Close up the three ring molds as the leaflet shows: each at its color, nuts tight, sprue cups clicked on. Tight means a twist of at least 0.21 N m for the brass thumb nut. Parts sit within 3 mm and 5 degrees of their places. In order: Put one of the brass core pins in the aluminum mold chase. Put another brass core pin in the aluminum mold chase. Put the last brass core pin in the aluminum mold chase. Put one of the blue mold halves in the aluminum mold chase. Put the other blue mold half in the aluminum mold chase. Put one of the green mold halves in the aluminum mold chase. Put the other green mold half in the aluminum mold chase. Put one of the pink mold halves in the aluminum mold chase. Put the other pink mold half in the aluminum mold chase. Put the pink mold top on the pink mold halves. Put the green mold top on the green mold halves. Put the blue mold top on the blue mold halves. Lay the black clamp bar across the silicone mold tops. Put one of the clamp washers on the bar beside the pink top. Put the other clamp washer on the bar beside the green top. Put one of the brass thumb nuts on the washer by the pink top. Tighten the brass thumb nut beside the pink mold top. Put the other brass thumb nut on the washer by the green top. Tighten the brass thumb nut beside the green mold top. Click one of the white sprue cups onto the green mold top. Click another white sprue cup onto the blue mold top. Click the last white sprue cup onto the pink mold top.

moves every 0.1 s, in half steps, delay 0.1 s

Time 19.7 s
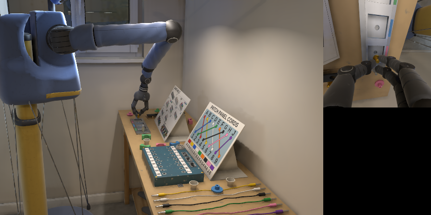C517 R459667772480596518404484478000t500487676i515513679m485504676e507521674

R498502500
hold
hold
R498498502
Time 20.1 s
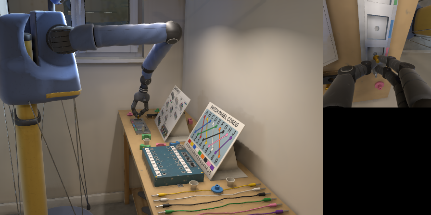C517 R459668772480596518404484478000t500487676i515513679m485504676e507522674

R498502502
R498506500498500502500
R496508500
R496510502
R496510502498500502500
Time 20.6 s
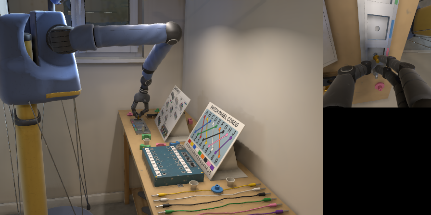C517 R460670772479596517404482478000t500487676i515513679m485504676e507523674

R498508502
R498506502
R498506500
R498504500
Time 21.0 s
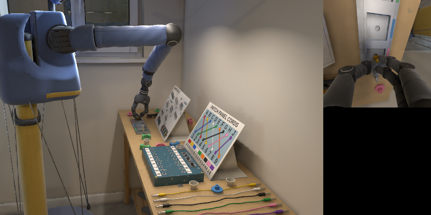C517 R459672772477596516404481478000t500487676i515513679m485504676e507525675

R498502500t500505498i500490496
R496502502
R496502502
R498504500
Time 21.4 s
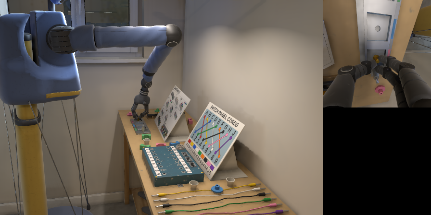C517 R460673772478596516404481478000t500487676i515512679m485504676e507526676

R498504500
R496506500
R496506500
hold
